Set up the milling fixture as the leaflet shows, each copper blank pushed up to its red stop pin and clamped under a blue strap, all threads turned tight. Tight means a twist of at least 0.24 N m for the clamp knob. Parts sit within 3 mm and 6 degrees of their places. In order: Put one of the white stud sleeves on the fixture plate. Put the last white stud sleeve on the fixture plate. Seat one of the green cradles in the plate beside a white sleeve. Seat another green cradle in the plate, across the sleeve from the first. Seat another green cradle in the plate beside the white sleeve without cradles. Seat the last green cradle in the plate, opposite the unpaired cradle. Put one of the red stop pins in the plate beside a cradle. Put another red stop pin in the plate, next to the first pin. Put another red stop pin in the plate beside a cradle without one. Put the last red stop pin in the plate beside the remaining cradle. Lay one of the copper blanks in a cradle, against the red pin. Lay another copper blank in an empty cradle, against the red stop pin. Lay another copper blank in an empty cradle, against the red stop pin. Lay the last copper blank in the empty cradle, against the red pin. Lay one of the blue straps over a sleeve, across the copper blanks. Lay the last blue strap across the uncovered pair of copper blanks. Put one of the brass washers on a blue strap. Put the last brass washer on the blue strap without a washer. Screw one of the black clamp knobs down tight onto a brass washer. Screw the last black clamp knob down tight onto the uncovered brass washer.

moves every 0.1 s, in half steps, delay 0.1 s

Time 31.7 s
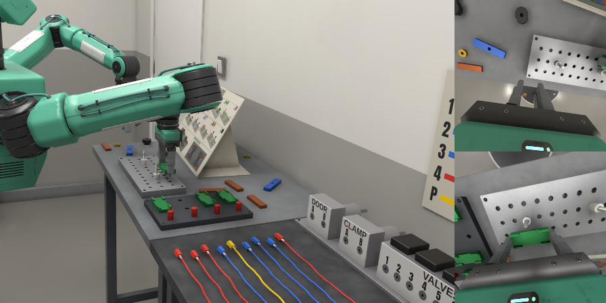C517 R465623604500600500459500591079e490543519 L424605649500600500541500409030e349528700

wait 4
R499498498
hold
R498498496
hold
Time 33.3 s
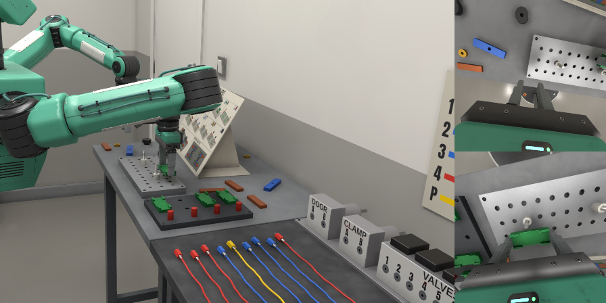C517 R465625604500600500459500591079e490544519 L424605649500600500541500409030e349528700

R501510497
R499508498
R499508498
R497510499
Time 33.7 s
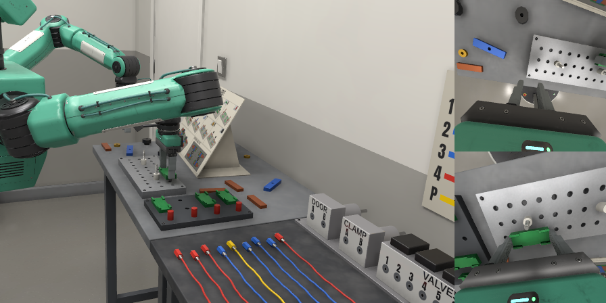C517 R465627604500600500459500591079e491546519 L424605649500600500541500409030e349528700

R497510499
R499498498500500500500
hold
hold
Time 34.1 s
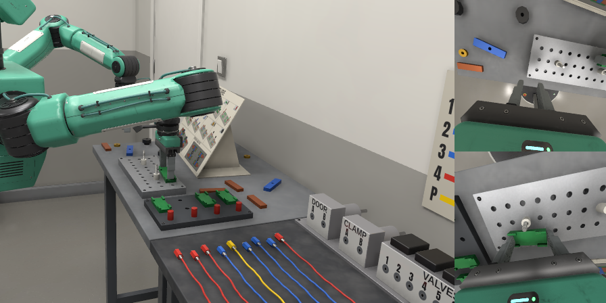C517 R465627605501600500458501591068e491546520 L424605649500600500541500409030e349528700

hold
hold
R500480496500500500540
R500460496500500500540
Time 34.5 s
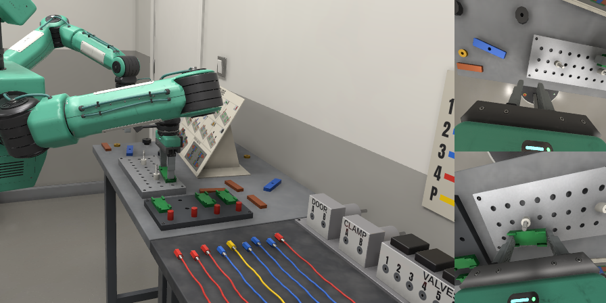C517 R465626605500600500458500591081e491545519 L424605649500600500541500409030e349528700

R498454496500500500529
R496462500
R497478499
R497492499
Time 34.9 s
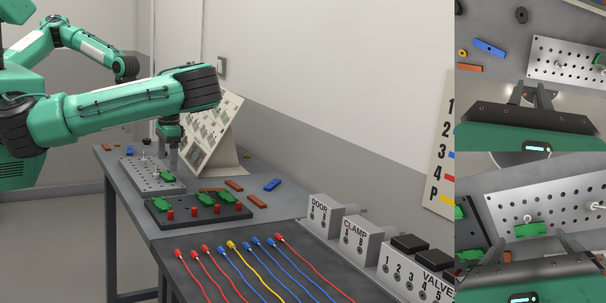C517 R465618604500600500459500591110e490542517 L424605649500600500541500409030e349528700

hold
hold
R503470492 L514500477500500500540
R507442482e493476475 L532504453500500500540
R522440455e493476444 L545506434500500500540
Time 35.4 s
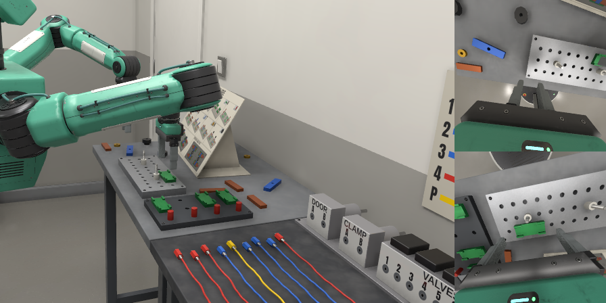C517 R466614604500600500458500591110e489539514 L426605646500600500541500409043e355528698

R536454428e493490420 L552506425500500500540
R545472413e493506405 L555508421500500500528
R545488408e492518401 L557510421
R545498408e488524403 L556508423
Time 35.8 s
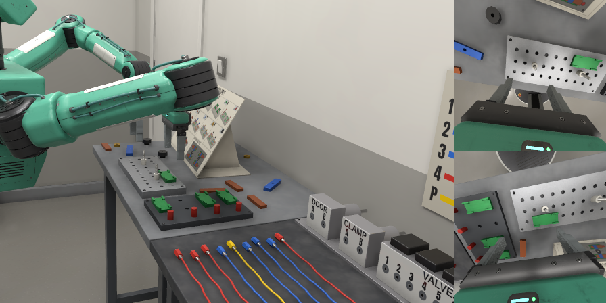C517 R474606588500600500458500591110e487540494 L438607630500600500541500409097e373527687

R545498408e483526405 L554508424
R544498411e479528411 L554508424
R540498417e476528421 L554510424501500497500
R532498434e479522437 L556516428
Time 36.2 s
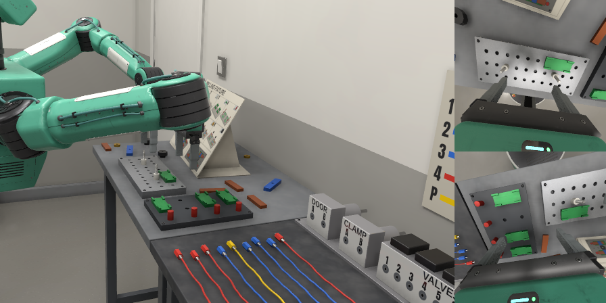C517 R483606570500600501458499591110e484544477 L450609615499600500541500409098e386528678

R522498451 L555526437
R511498475 L545540467
L530552498
R497498503 L519544514e517530495
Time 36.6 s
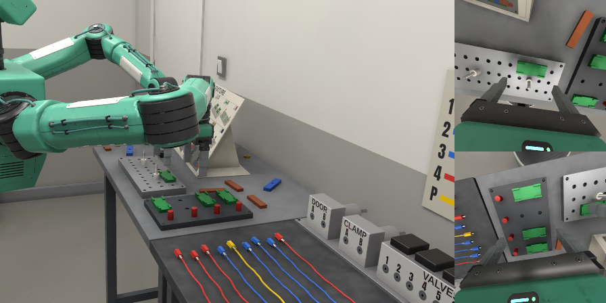C517 R489606559500600501458499591110e480548467 L463617602500600501541501409098e399536665

R496498502 L511530510e511518495
L503514503
L498504501
hold
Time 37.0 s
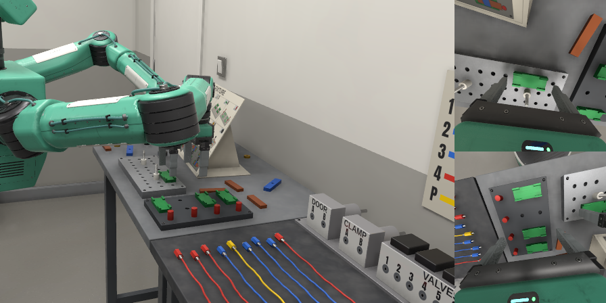C517 R489606559500600500458500591110e480548467 L465623604500600500541500409098e401538665

hold
hold
hold
R496498502
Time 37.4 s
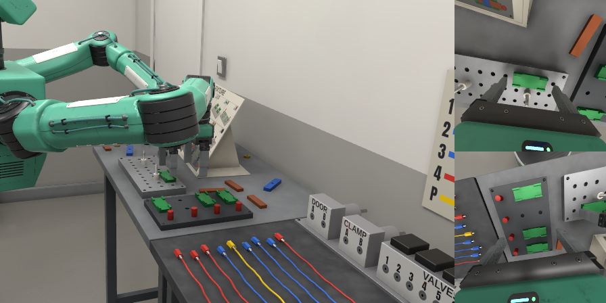C517 R489606559500600500458500591110e480548467 L465623604500600500541500409098e401538665

L498496501
hold
R496496502
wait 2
L496512502
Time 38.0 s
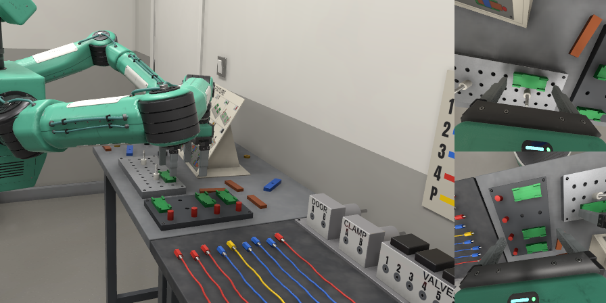C517 R489606559500600500458500591110e480548467 L465623604500600500541500409098e401538665

L495524502500502500500
L494526501
L496522500
L497514499
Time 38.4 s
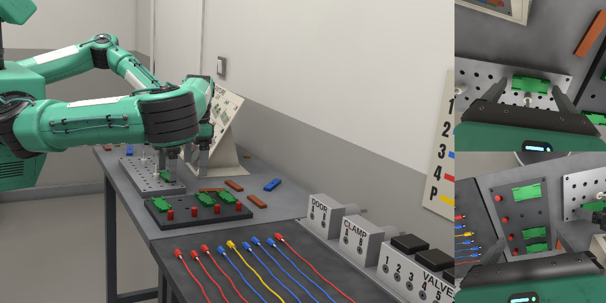C517 R489606560500600500458500591110e480548467 L465628604500600500541500409098e402541665

hold
hold
L496496502500500500470
hold
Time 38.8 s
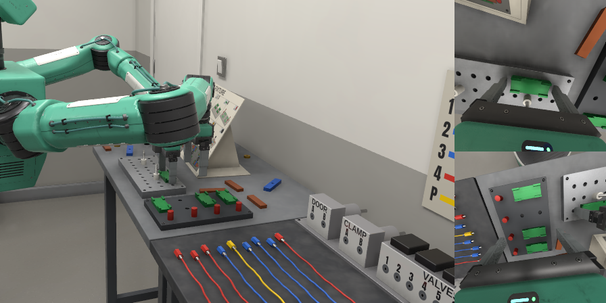C517 R489606559500600500458500591110e480548467 L465629604500600500541500409098e402541665

hold
hold
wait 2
L498468501
L497440499e488470499
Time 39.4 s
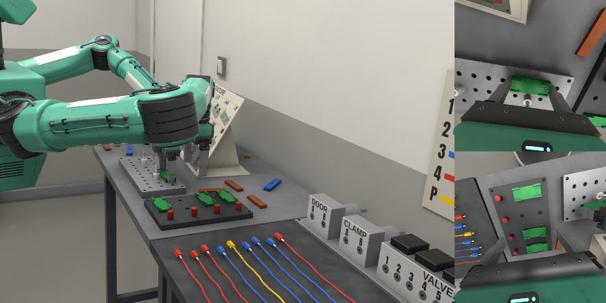C517 R489606559500600500458500591110e480548467 L465628604500600500541500409079e401540665

L496430500e488464497
L495442498e490476498
L497490499
L498538501
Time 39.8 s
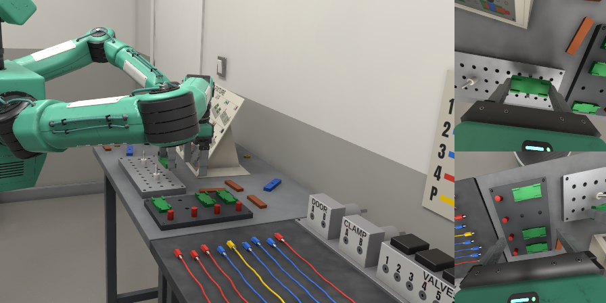C517 R489606559500600500458500591110e480548467 L465616604500600500541500409079e399535665

L498546501
L496530502
L496512500
R496498500 Le503500497
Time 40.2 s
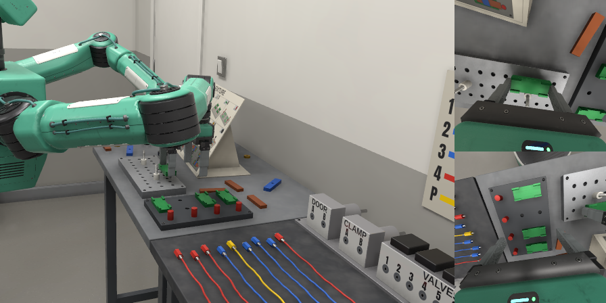C517 R489606560500600500458500591110e480548467 L465625604500600500541500409079e401539665

hold
hold
L498500501
L496502502
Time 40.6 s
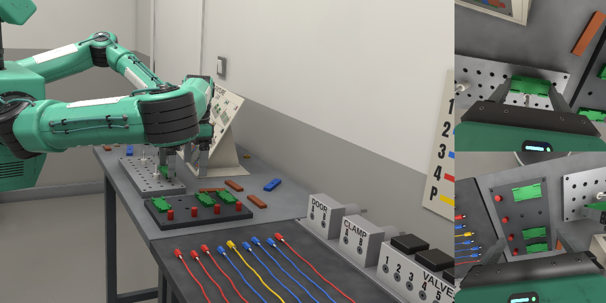C517 R489606559500600500458500591110e480548467 L465625604500600500541500409079e401539665

L496506502
L498508501
L497508499
L497508499
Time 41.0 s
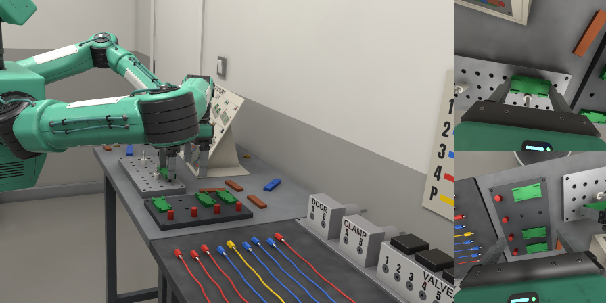C517 R489606559500600500458500591110e480548467 L465626604500600500541500409079e401540665

L496508500
L496508500
L496508500
hold
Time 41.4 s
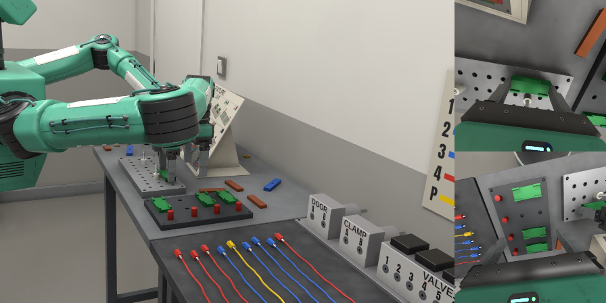C517 R489606560500600500458500591110e480548467 L465628604500600500541500409079e402541665

hold
L497500499500500500513
L497498499
hold
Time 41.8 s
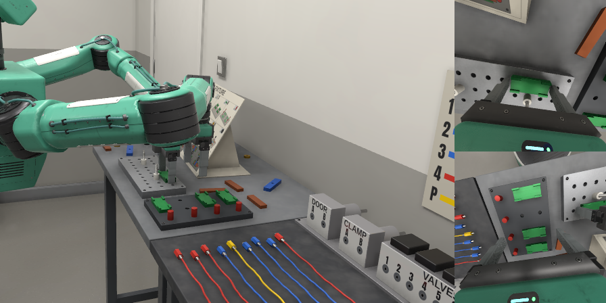C517 R489606559500600500458500591110e480548467 L465629604500600500541500409092e402541665

hold
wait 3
L496478502
L496456502e490478502
L496440502e490472498
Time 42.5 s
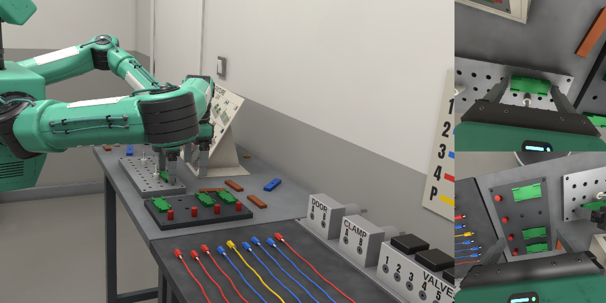C517 R489606559500600500458500591110e480548467 L465626604500600500541500409092e401539665

L496436500e488472499
L497432499e488472499
L498434501e488474499
L498444501e490478498
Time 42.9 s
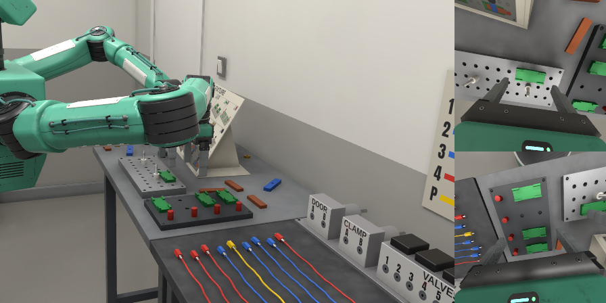C517 R489606559500600500458500591110e480548467 L465612604500600500541500409092e398532665

L498458501e495486498
L497476499e497494499
hold
L496498502
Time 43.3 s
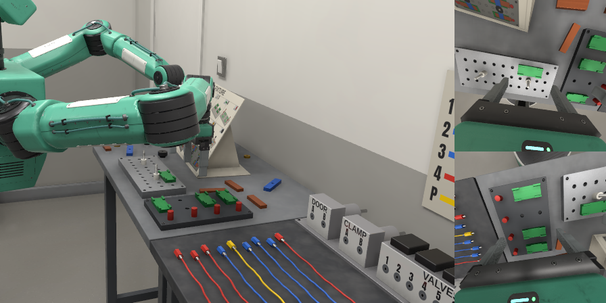C517 R489606559500600500458500591110e480548467 L465605604500600500541500409092e397529665

hold
B500499500
B498491500
B495477500
L501498493500500500500 B493463501
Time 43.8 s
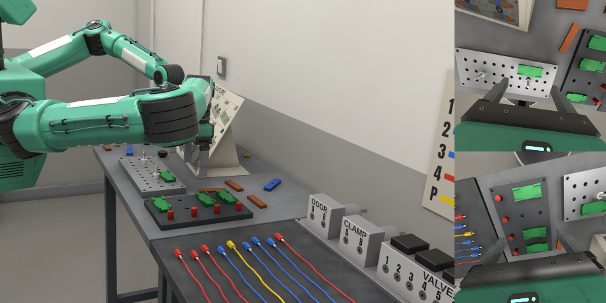C517 R490606558500600500458500591110e482548463 L465605603500600500541500409092e398529660

B491455501
L501500493 B491456500
B493464500
B496478500
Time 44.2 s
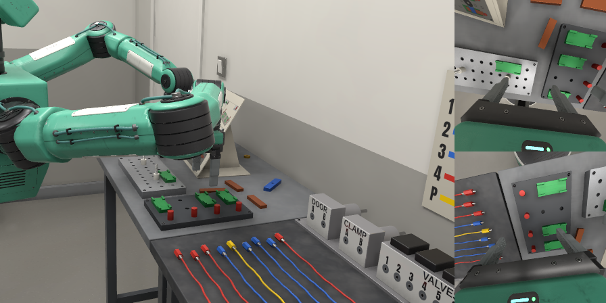C517 R498606539500600501458499591110e490548446 L474605583500600501541501409092e406529644

hold
hold
hold
L499498494
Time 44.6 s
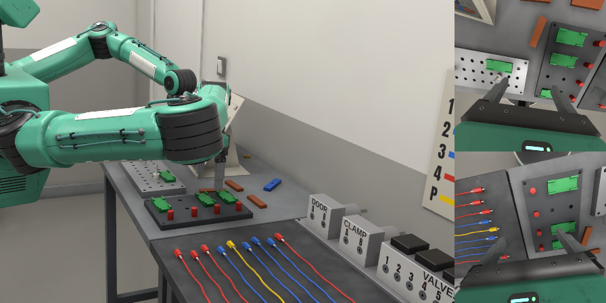C517 R499606538500600500458500591110e491548445 L475605582500600500541500409092e406529643

hold
hold
hold
hold
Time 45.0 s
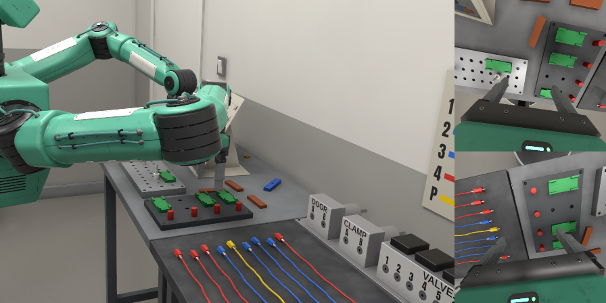C517 R500606536500600500458500591110e491548444 L475605581500600500541500409092e407529642

R496466502 L488502477500500500506
R497432499 L480508450
R497412497 L471510430
R497406499e495466509 L468512422e520494461
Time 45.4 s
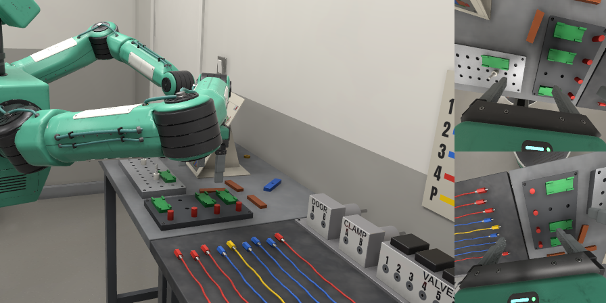C517 R499599537500600500458500591110e490546444 L473606576500600500541500409098e408529640

R496416502e494466511 L465514419e521494454
R495438502 L467518420e523500453
R496466502 L472530425
L481542436
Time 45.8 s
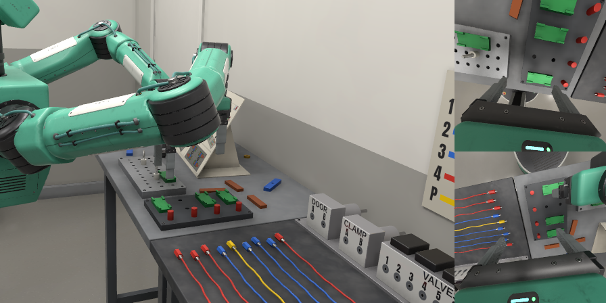C517 R499581537500600500458500591110e489540446 L466610557500600500541500409098e414528627

L497552469
L511552500
L512542512
L507528510e506516499
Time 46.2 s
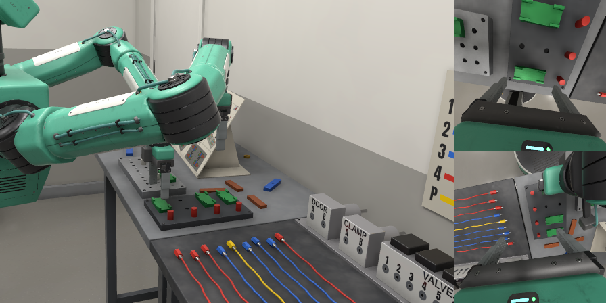C517 R499580537500600500458500591110e489540446 L467622551500600500541500409098e419535624

L502512505
hold
hold
L498498501
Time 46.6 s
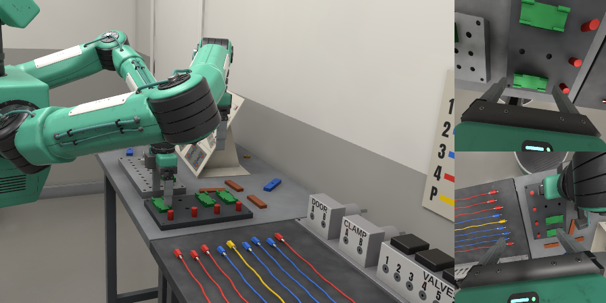C517 R499580537500600500458500591110e489540446 L468624552500600500541500409098e419535624

hold
hold
hold
L497498499
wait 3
L496512500
L496524500
